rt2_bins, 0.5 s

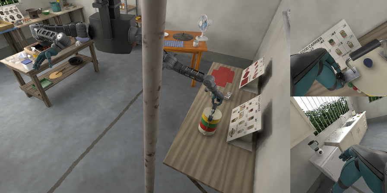R 504 -286 648, 81 17 -55, 13 -98 -12, 96, tips 15 -12 123, 21 106 124, 4 106 125, -13 107 122. L 120 900 237, 1 1 -100, -18 -98 -1, 12, tips 14 -27 124, 16 -63 126, 7 -45 70, -10 -42 62. Base. Camera 1248 593 1219, -72 -19 -66, -25 97 -1

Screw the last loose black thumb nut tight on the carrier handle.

0 128 128 128 128 128 128 0 128 128 128 128 128 128 128 128 128 128 128 128 128 128 128 128 128 128 255 124 125 128 133 131 128 128 128 128 128 128 128 128 128 128
